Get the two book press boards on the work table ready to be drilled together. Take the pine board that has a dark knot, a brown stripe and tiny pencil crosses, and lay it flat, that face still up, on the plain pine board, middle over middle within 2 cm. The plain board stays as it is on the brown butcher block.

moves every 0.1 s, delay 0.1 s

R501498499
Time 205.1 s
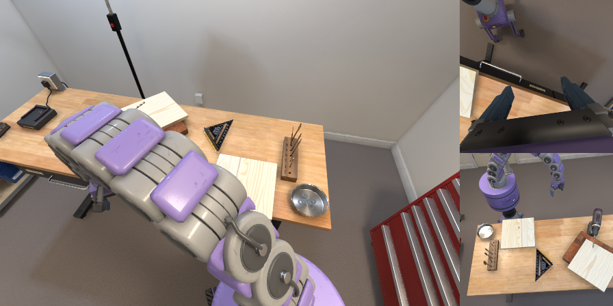C551 R412662326501600500406501465094e450559302

B500502499
B501509496
R501499499 B503517492
B505526488
B507534484
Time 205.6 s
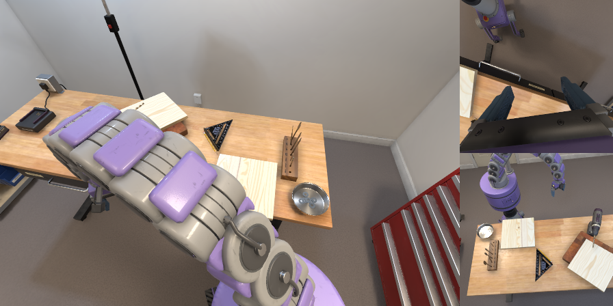C551 R411662325500600500407500465094e448559301

B508541480
B509548477
B510553475
B511558473
B512561471
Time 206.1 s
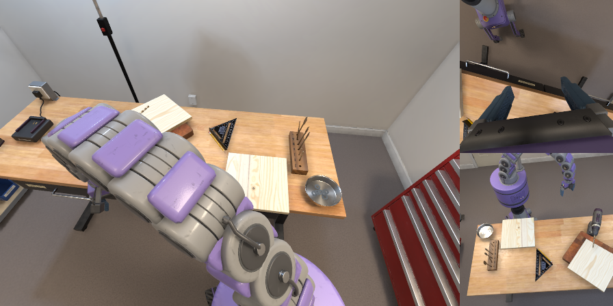C551 R411662325501600500407501464094e449559301

B513564469
B514567468
B514568468
B513567468
B513565469
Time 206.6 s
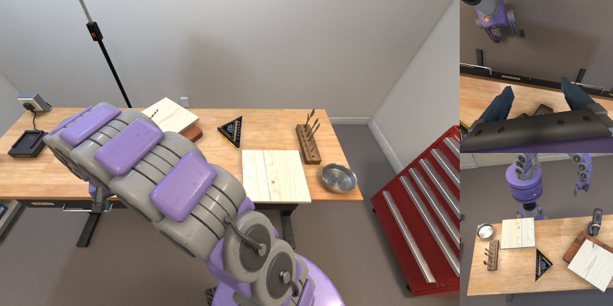C551 R412662326501600500407501465094e452559301

B513563470
B512559472
B511554474
B510550476
B508544479
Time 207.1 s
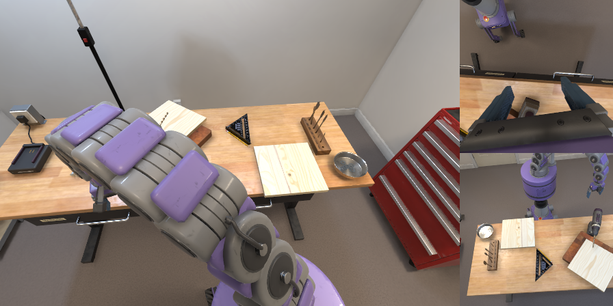C551 R413662326501600500407501464094e453558302

B506536483
R503497500 B505528487
B504520491
B502512494
hold
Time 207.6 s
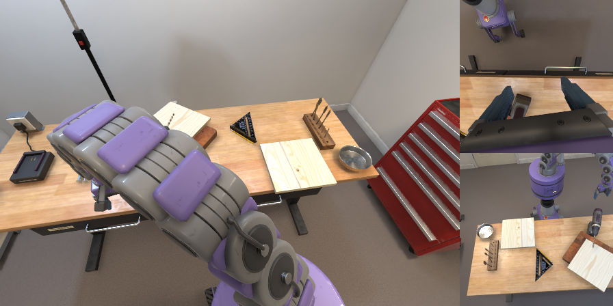C551 R414662327501600500407501465094e454558303

hold
hold
hold
hold
R509499501500503500500
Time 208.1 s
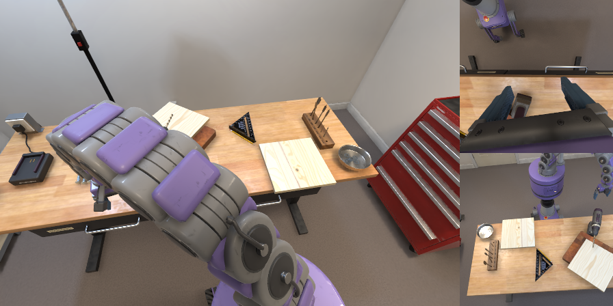C551 R413662326501600500406501465094e450558302

R521499506500508500495
R535498511500512501500
R545498514500515501492
R550499515500517501500
R552499516500518501497
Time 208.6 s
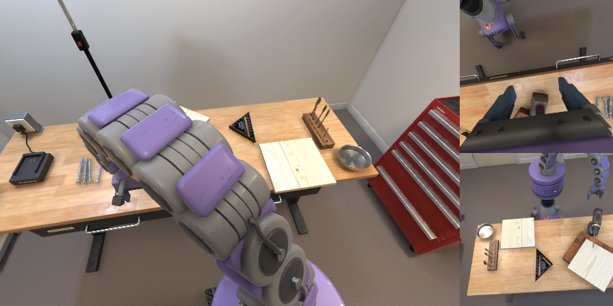C551 R429662332499600500401499484085e460555305

R551499517501518501500
R552502516500517501496
R551502518501516502500
R552503517501516502497
R551503517501516503500
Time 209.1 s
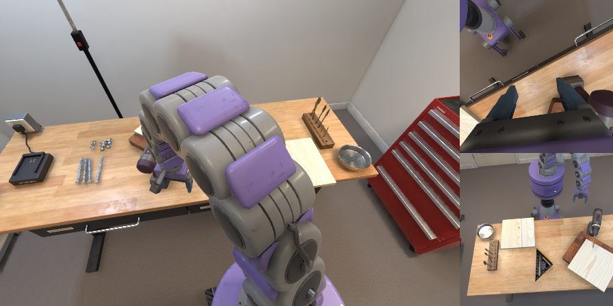C551 R457664341495600501402495517075e480551312

R551504518501515503497
R552505519502515503500
R550505521503515504497
R549506521503514504500
R549507523504514505500
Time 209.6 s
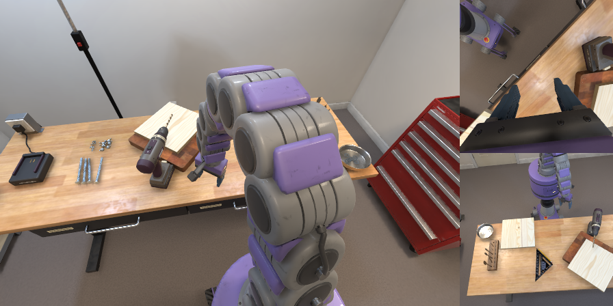C551 R483667351488599507411486544069e503552320

R549507525505514506500
R549507526506513506495
R547507527506513506500
R546508527507513506497
R547509528508514506500
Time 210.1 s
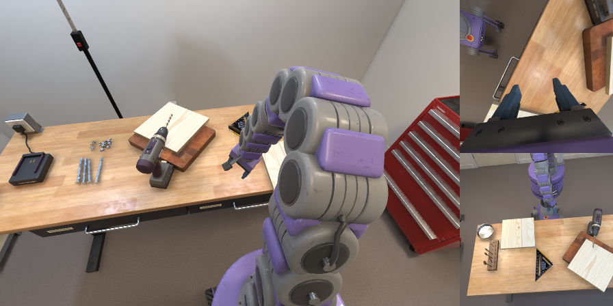C551 R509672365479596520428471563061e531557326

R547509527508514507497
R548509526509513507500
R549510524509513506497
R550511522510514506500
R550511519512514506500
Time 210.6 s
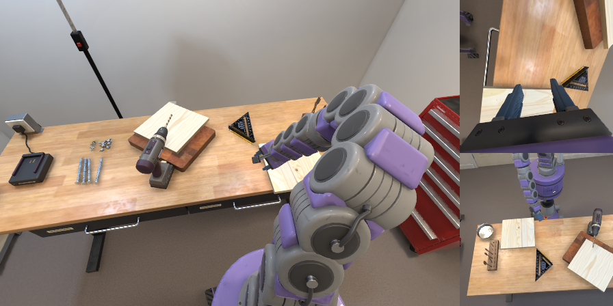C551 R534678380474588540450453573055e561569326

R550511515512514506500
R549511513513513505495
R548514511513513505500
R547514509512513505497
R536512505509510503500
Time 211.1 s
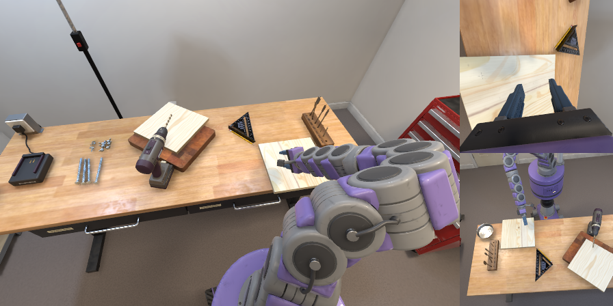C551 R560685388478573564475432569047e589591313

R523510501506507501500e511528484
R518509500505506500500
R518508500504505501500
R518507500504505501500
R516507500504505501500
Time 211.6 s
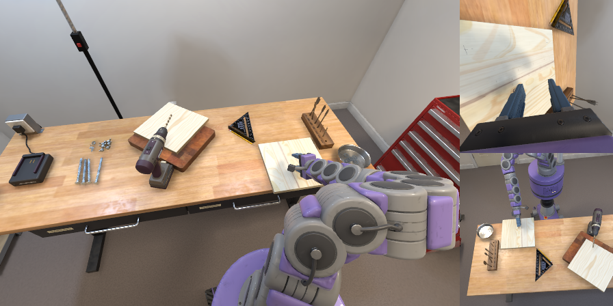C551 R573691390484565574486424564047e596606303

R514507500504504501500
R508504499
R502500499501501500500
hold
hold
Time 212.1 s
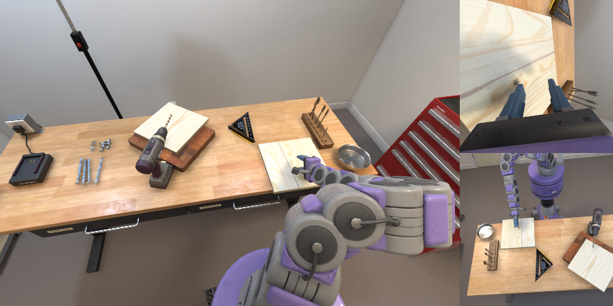C551 R578694390487562578490421561047e598610302

hold
hold
R498497497e501498501
R498496497e501498501
Re501498502
hold
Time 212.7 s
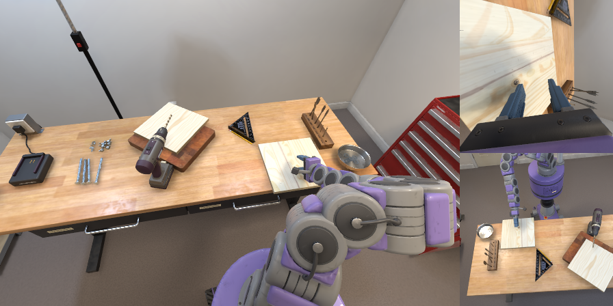C551 R578694390487562578490421561047e599610303

hold
hold
R498500498
R498502498
R499503499
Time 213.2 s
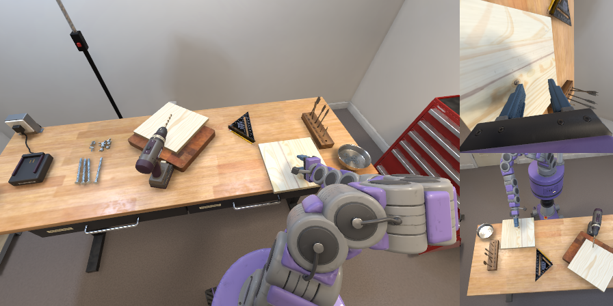C551 R578694390487562578490421561047e599609303

R498504499e500501507
R498504498e501500509
R499505497e501501506
R500504498
R499504499
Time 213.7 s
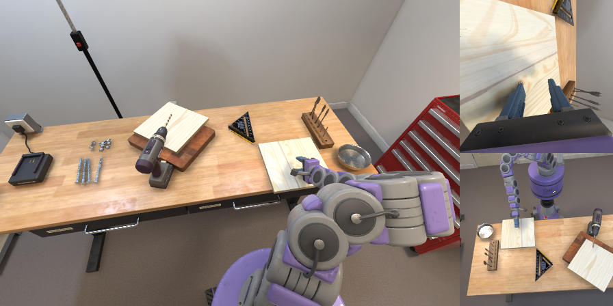C551 R578697390487562578490421561047e599610306

R499504499
R499498499
hold
hold
hold
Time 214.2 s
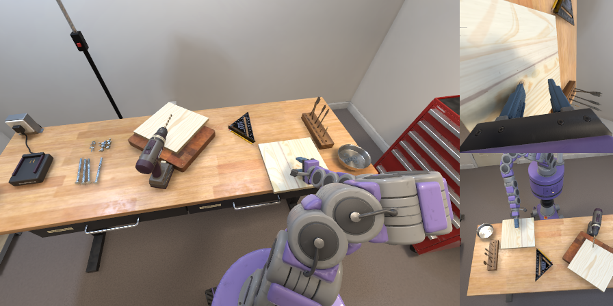C551 R578698390487562578490421561046e599611307

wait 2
R499501499
R500502498e501499506
R501502492
R502502484
R503502477
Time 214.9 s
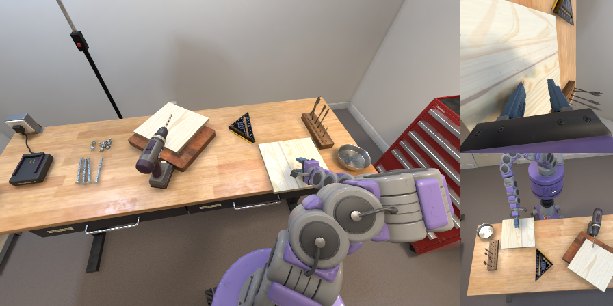C551 R578698389487561578490421560045e600611306

R504503476499500499500
R503502477
R503501478
R503493480
R503484481501500500500
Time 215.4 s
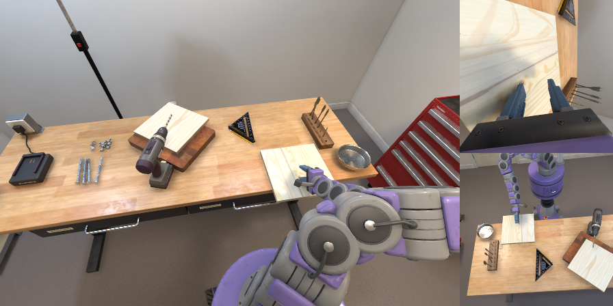C551 R580698378487561578490421560045e605612296

R504483474507500501500
R505489466513500502500e519520450
R507493462516500502500e521527451
R505496463516499502500
R505498463517499503500
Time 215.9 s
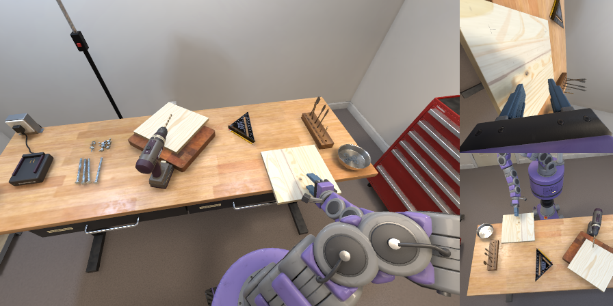C551 R583692363487548587492412547047e612616275

R504501465517499503500
R502509472517499503500
R502516480517499503500
R500524489516500503500
R498527495514500502500
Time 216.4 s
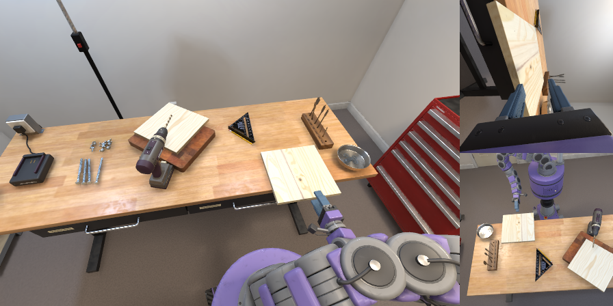C551 R585696347484518597497402517047e621637263

R498524498511500501500
R498516499507500501500
R498507499
R498501500501501500500
hold
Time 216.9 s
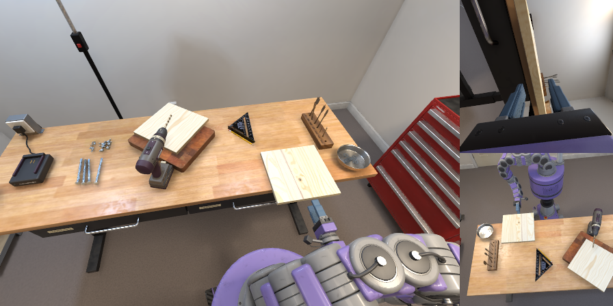C551 R585707346483500598500400500047e621657267

hold
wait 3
R500499500
hold
hold
hold
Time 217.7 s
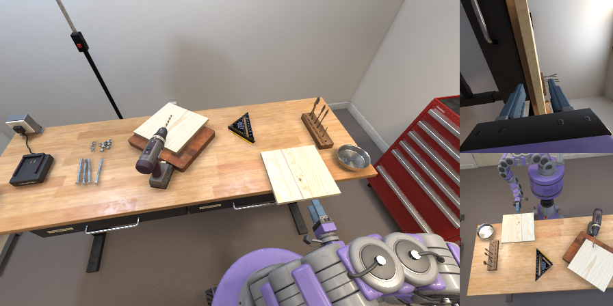C551 R585707346484500599500400500047e621657267

R498499507500500500497
R496499516500500500496
R494499523
R493499526
R492499527
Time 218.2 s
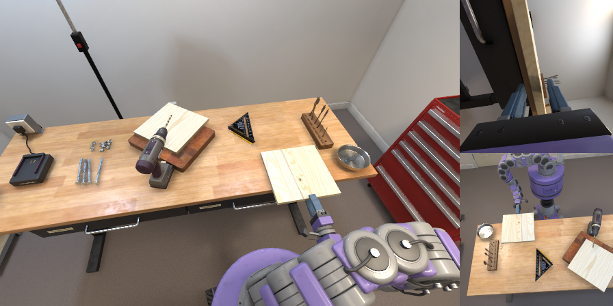C551 R584707354483500599500400500043e620657275

R493499526500501500497
R495499521
R496499514
R497498506
R499498501
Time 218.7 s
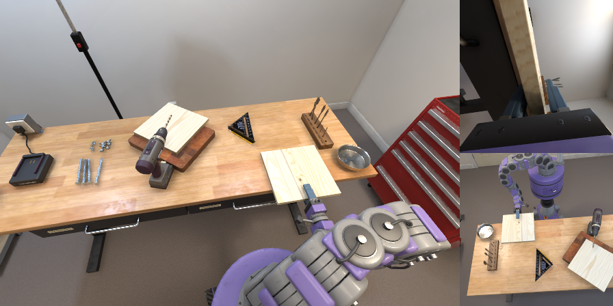C551 R581707365484500599500400500040e616656290

hold
R499499499500500500460
hold
hold
hold
